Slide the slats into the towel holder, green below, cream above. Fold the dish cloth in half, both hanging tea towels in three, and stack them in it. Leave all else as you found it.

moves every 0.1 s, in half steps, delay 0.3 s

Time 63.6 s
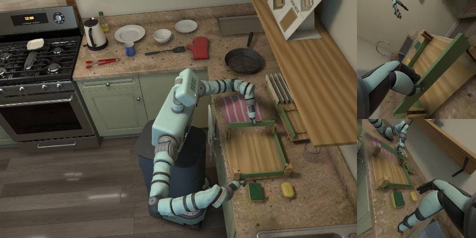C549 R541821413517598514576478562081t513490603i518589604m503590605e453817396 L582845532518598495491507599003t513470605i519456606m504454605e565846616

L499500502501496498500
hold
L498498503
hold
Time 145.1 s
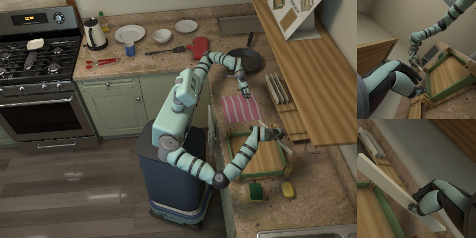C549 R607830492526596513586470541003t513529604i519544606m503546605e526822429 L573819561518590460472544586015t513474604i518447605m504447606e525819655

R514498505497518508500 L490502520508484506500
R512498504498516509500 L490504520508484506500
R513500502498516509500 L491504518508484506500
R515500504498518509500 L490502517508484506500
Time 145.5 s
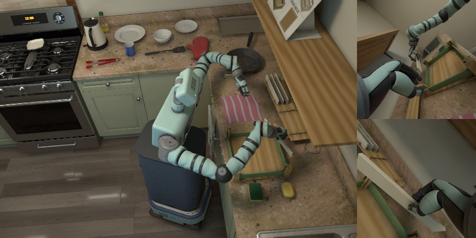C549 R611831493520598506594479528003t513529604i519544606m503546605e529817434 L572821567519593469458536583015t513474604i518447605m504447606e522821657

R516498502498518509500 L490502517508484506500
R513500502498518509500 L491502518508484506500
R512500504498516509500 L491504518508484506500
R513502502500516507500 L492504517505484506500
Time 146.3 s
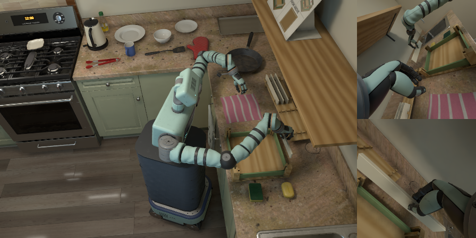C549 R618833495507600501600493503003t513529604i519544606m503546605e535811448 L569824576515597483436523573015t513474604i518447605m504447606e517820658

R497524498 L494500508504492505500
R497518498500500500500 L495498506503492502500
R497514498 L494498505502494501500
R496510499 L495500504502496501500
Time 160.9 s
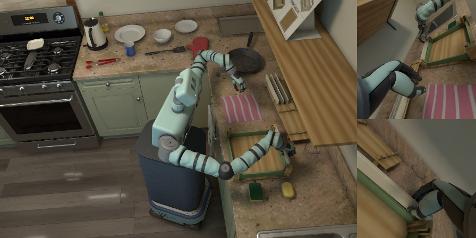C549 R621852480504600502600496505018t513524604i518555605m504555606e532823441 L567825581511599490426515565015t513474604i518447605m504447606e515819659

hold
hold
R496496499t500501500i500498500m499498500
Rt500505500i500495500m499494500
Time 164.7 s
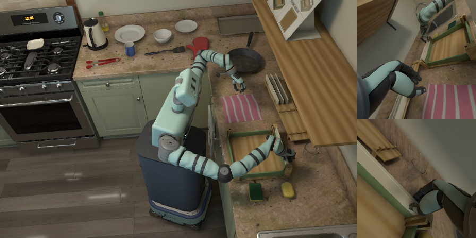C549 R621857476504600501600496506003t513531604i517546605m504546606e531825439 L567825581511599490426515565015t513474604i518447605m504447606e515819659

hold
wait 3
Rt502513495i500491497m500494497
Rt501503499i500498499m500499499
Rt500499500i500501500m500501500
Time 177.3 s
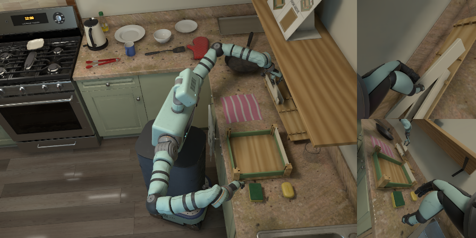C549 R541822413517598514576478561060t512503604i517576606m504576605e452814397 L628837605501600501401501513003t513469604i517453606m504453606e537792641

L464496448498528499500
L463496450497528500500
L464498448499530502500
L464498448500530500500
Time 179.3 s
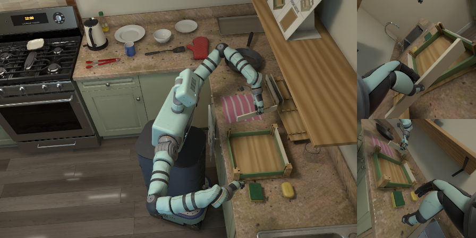C549 R541822413517598514576478561060t512503604i517576606m504576605e452814397 L590837545501600497471504595003t513469604i517453606m504453606e545787630

L479508472499516502500
L486518479499512502500
L490522490
L494522498500502500500
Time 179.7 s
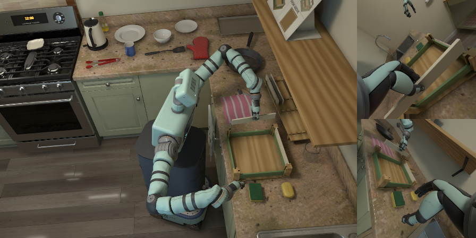C549 R541822413517598514576478561060t512503604i517576606m504576605e452814397 L583838535501600496488504599003t513469604i517453606m503453606e548786624

L499516502
L499512504
hold
hold
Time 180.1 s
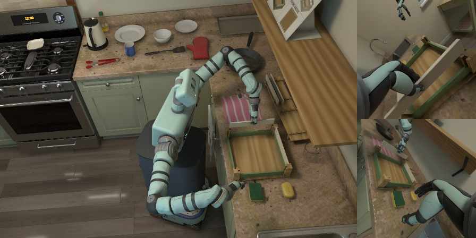C549 R541822412517598514576478561060t512503604i517576606m504576605e452814397 L581843532500600496494504600003t513469604i517453606m503453606e551787622

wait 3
L499498502
L500498503
hold
hold
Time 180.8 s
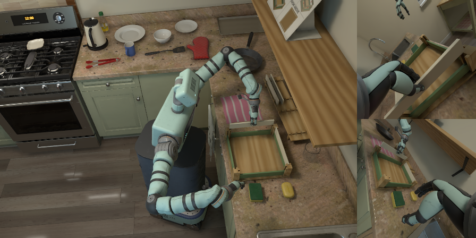C549 R541822413517598514576478561060t512503604i517576606m504576605e452814397 L582845532500600496494504600003t513469604i517453606m503453606e551787622

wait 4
L499500502498502499500
hold
L499500502500502500500
L497500500
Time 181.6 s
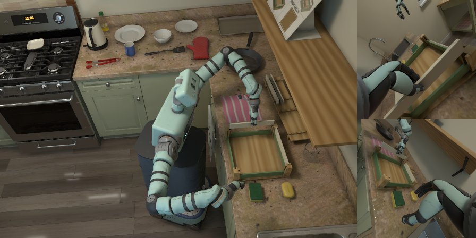C549 R541822413517597514576478561060t512503604i517576606m504576605e452814397 L582845532500600496494504600003t513469604i517453606m503453606e551787622

L497500500
L498500503500502497500
hold
hold
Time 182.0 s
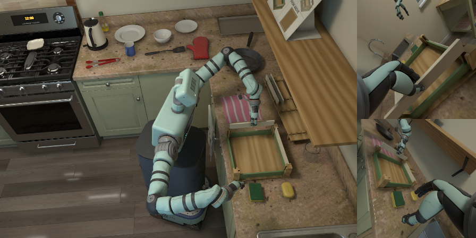C549 R541822413517598514576478561060t512503604i517576606m504576605e452814397 L582845532500600496495504600003t513469604i517453606m503453606e551788621

L499498502
hold
hold
hold
hold
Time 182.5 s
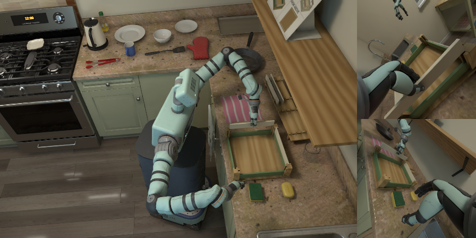C549 R541822413517598514576478561060t512503604i517576606m504576605e452814397 L582846532501600496496505600003t513469604i517453606m503453606e551788622

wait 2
L499498502502500501500
hold
L498500503
hold
L499498504
hold
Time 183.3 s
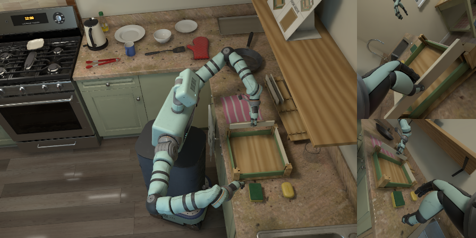C549 R541822413517598514576478561060t512503604i517576606m504576605e452814397 L582846532501600496496504600003t513469604i517453606m503453606e552788621

L499498502
hold
L499498502503500500500
hold
L496496502500500500500
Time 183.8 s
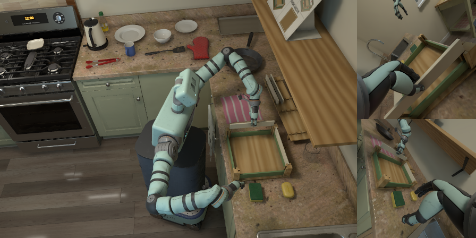C549 R541822413517598514576478561060t512503604i517576606m504576605e452814397 L582846532501600496496504600003t513469604i517453606m503453606e552788621

hold
hold
L499498502
hold
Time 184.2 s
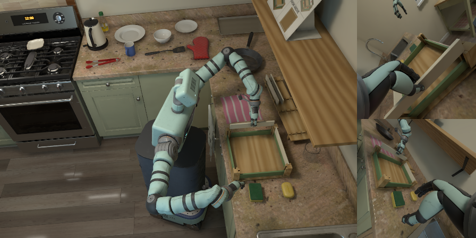C549 R541822413517597514576478561060t512503604i517576606m504576605e452814397 L582847532501600498496502600003t513469604i517453606m503453606e552788621

L499500502
L497502500
L497504500t500487495
L498504503
L498504503
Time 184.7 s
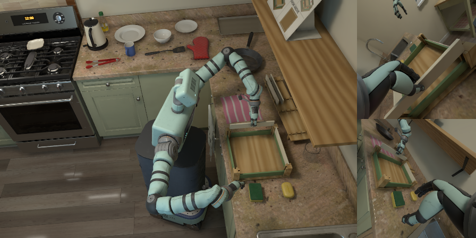C549 R541822413517598514576478561060t512503604i517576606m504576605e452814397 L582847532501600497496503600003t513469604i517453606m503453606e552788621

L499502502
hold
hold
hold
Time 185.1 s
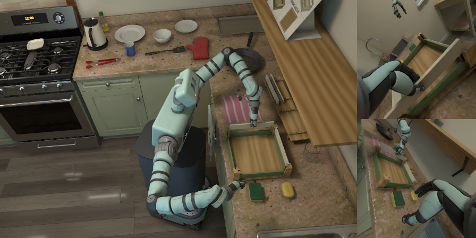C549 R541822413517597514576478561060t512503604i517576606m504576605e452814397 L582848532501600497496503600003t512469604i517453606m503453606e552788621

L498500503
L498504503
L499508502
L499508502
L498508503
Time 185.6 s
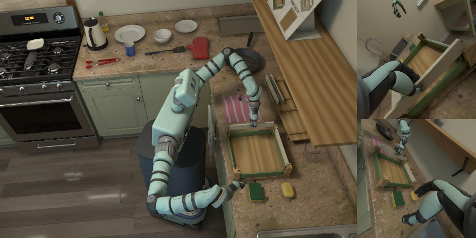C549 R541822413517597514576478561060t512503604i517576606m504576605e452814397 L582849532501600497496503600003t512469604i517453606m503453606e552788621

L498508503
L499508502
L499508502
L498508503
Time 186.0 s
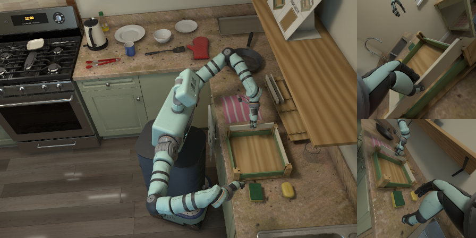C549 R541822413517597514576478561060t512503604i517576606m504576605e452814397 L582851532501600497496503600003t512469604i517453606m503453606e553789620

L498508503
L499508502
L499508502
L498508503
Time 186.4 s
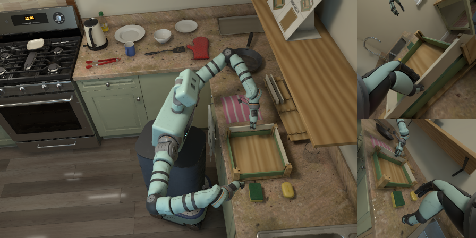C549 R541822413517597514576478561060t512503604i517576606m504576605e452814397 L582853532501600497496503600003t512469604i517453606m503453606e553789620

L498508503
L499506502
hold
L498500503
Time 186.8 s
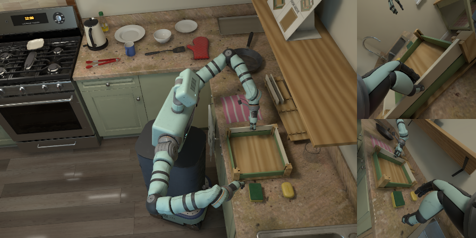C549 R541822413517597514576478561060t512503604i517576606m504576605e452814397 L582856532501600497496503600003t512469604i517453606m503453606e554790620

hold
hold
Lt500493498i500505498m500503498
Lt500499500i500501500m500501500
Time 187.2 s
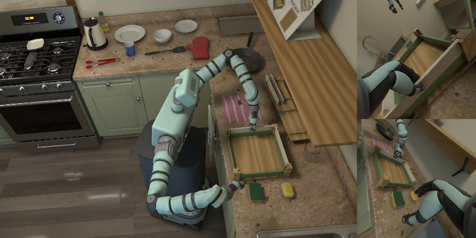C549 R541822413517597514576478561060t512503604i517576606m504576605e452814397 L582857532501600497496503600003t512469604i517454606m503454605e554790620

Lt500501500i500499500m500499500
Lt500501500i500498500m500498500
Lt500502500i500498500m500498500
Lt500502500i500497500m500497500
Lt500504500i500495500m500495500
Lt500502500i500496500
Lt501501500
hold
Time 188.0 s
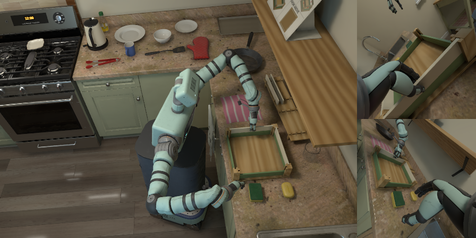C549 R541822413517597514576478561060t512503604i517576606m504576605e452814397 L582857532501600497496503600009t512472605i518450606m503451606e554790620

Lm501500500
Li500501500
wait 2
L499486502
L499474502
L499462502
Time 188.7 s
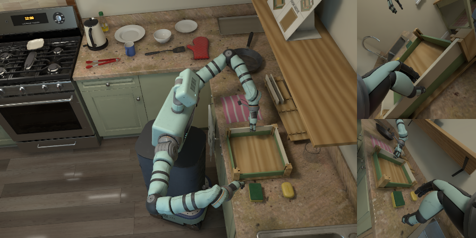C549 R541822413517597514576478561060t512503604i517576606m504576605e452814397 L582857532501600497496503600015t513474605i518447606m504447606e554790620

L501454506500498500500
L508452519500490500500
L519456534500482500500
L530472553500474500500
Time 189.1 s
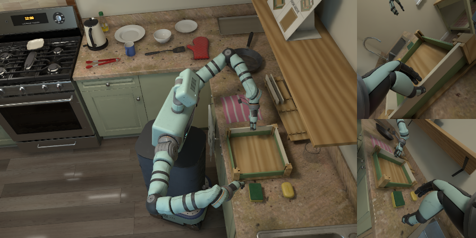C549 R541822413517597514576478561060t512503604i517576606m504576605e452814397 L582853532501600497496503600015t513474605i518448606m504447606e553789620

L539490564500466500500
L541496568500462500500
L541498568500462500500
L541498568501464498500
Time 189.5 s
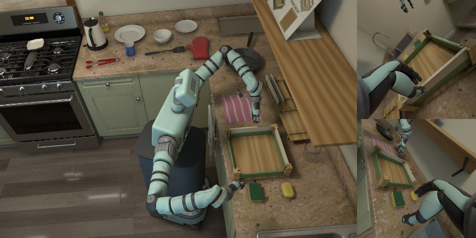C549 R541822412517597514576478561060t512503604i517576606m504576605e452814397 L586844539501600498483503599015t513474605i518448606m504447606e548787626

L541496568503464500500
L541496568502462501500
L542496567501462498500
L541498568501462498500
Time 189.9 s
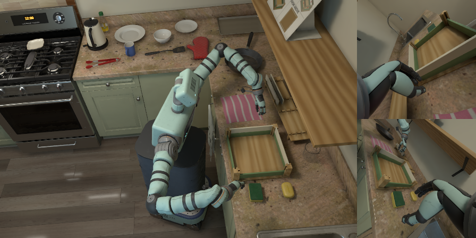C549 R541822413517597514576478561060t512503604i517576606m504576605e452814397 L595844553501600497459503591015t513474605i518448606m504447606e542788634

L539498567502462501500
L541496568502462501500
L542496567501464498500
L542498567501464498500
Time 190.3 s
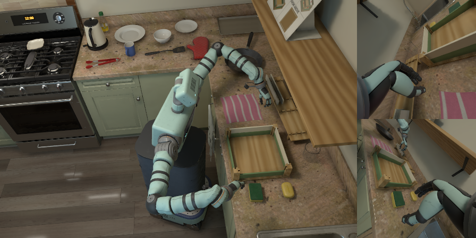C549 R541822413517597514576478561060t512503604i517576606m504576605e452814397 L606844570502600498432502573015t513474605i518448606m504447606e538791639

L541498568503462500500
L541496568503462500500
L541496566501462498500
L541496566501462498500
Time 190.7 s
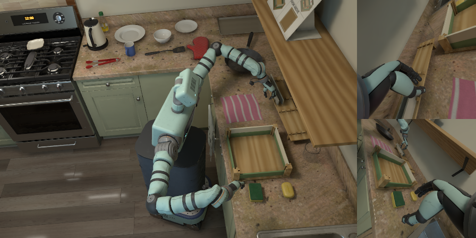C549 R541822413517597514576478561060t512503604i517576606m504576605e452814397 L615844585501600499414502551015t513474605i518448606m504447606e536792641

L542496567502462501500e514500488
L542498567502464501500e518498483
L541500566501464498500
L535502559501466498500
